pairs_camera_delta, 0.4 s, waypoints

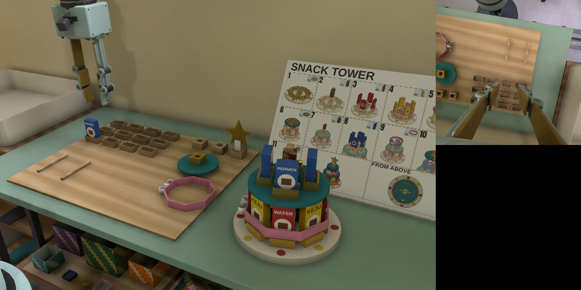R -336 -140 1140, 5 90 44, -88 -16 44, 54. Camera 551, -4 -89 -45

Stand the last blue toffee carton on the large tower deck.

position x=-45 y=+24 z=+53 rotation rx=+0.8 ry=+0.4 rz=+1.1
